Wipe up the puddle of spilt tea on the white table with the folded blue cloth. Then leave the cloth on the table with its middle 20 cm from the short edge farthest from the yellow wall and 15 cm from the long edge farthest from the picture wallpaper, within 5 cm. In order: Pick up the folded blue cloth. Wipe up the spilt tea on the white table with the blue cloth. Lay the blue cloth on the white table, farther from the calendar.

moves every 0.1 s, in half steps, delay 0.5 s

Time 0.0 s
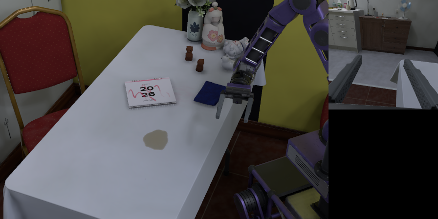C538 R551759563473516405404503528080e608672605

hold
R499500511502504501500
R498500528504512500500
R496502547505522498500
R494504564508530497500
R492504574511534496500
R493506576510534493500
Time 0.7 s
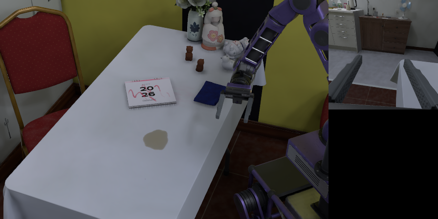C538 R551759563473517405404503528080e608672605

R493508576510534493500
R493510576510536493500
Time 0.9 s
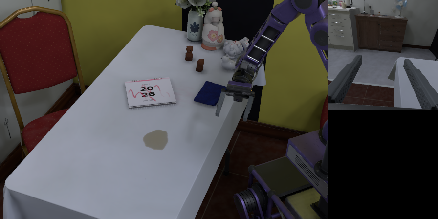C538 R551760567467518407406503534080e609672605

R494510574510534493500
R493514576508534493500
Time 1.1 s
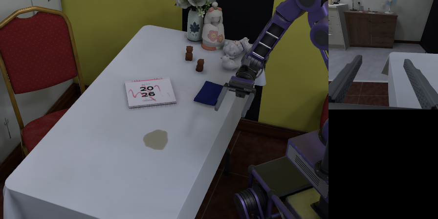C538 R551760575457522413411502545080e613670605

R491514575508534493500
R492516574508536493500
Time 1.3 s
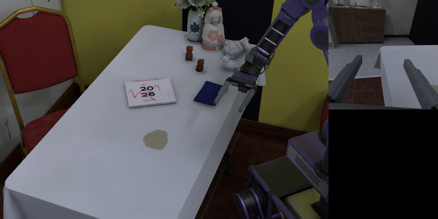C538 R550761583447526420417503556080e616668604

R492516574508536493500
R492518574506534492500
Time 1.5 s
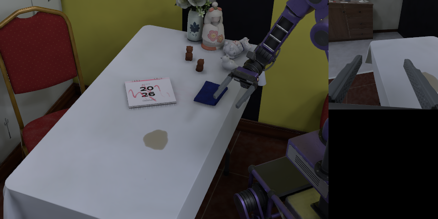C538 R549762591437530428425503567080e619667604

R492520574505534489500
R494522574505536489500
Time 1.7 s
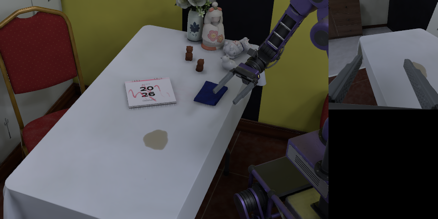C538 R549763599429534438434502575080e621666604

R493524576505536489500
R493526576505536489500
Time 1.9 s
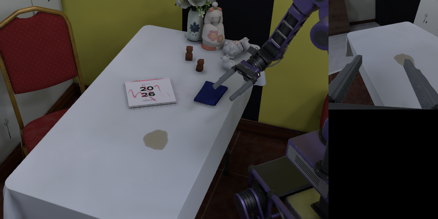C538 R548765607423537449445502584080e623666603

R493526572502534490500
R494528570502534490500
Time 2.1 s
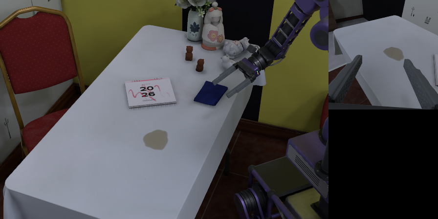C538 R547767615418541459456502590080e624665603

R493530572503536488500
R494532570501536487500
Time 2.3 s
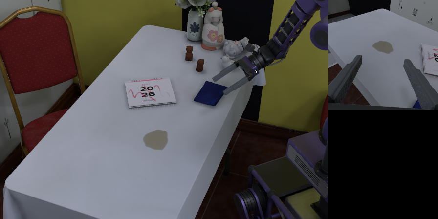C538 R547769624415545471469502595080e624665603

R492536569501536489500e472512507
R494540570501536489500
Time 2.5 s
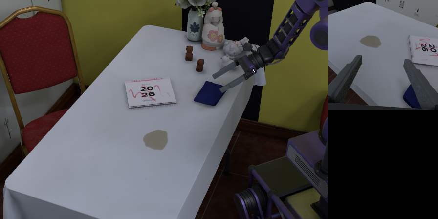C538 R546772632414549483481501598080e624665604

R494542564499534488500
R494546564499534488500
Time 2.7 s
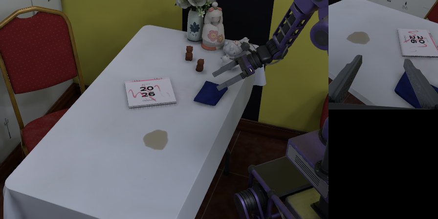C538 R545776640415552494494501600080e623666605

R495552557498536490500
R496554551498534490500
